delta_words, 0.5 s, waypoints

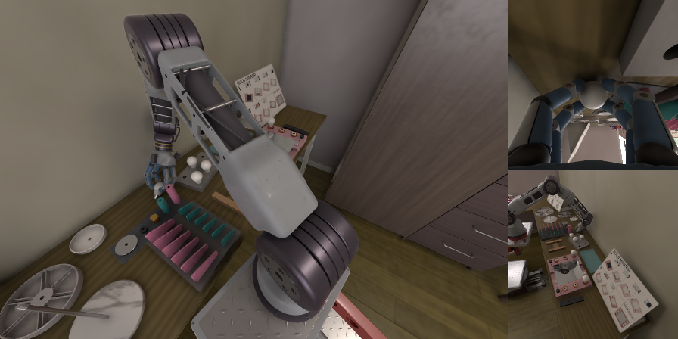R -383 544 433, -18 80 -57, 95 0 -30, 22, tips 19 -19 146, 18 19 146, -18 20 146, -18 -20 145. Base. Camera 571, 0 72 70, 100 0 0

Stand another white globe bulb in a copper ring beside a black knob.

R right 1 up 32 ccw 1 tipleft 1 close 13t500501500i500498499m500497499r500502500 B500500500
